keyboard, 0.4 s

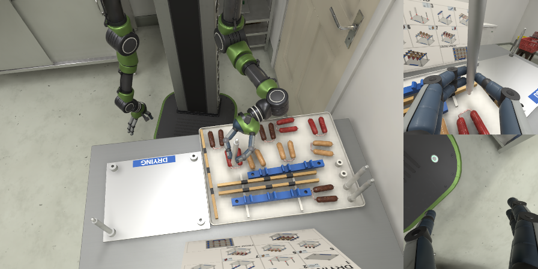R -419 1408 887, -12 99 -12, -68 -17 -71, 126, tips 0 -75 146, 12 74 147, -12 74 147. L 53 911 438, -39 26 -88, -92 -1 40, 10, tips 0 14 145, 12 -13 146, -12 -13 147. Base. Camera 1820, -5 87 50, 100 6 0

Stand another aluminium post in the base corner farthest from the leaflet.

L> a106 f4 w6 e10 x10
